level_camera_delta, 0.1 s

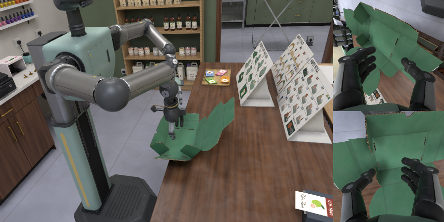R -17 683 932, 5 99 16, 23 -17 96, 60, tips 0 -40 145, 23 38 146, 0 38 146, -23 38 146. L -3 701 1196, 4 71 -71, -4 71 70, 59, tips 0 39 145, 23 -37 146, 0 -38 146, -23 -37 147. Base. Camera 819, -4 53 85, 100 8 0

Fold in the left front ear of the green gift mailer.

R506539524486500503499t500501501i500500500m500500500r500500500 L483521520487487499501t500500500i500500500m500500500r500500500 B500500500
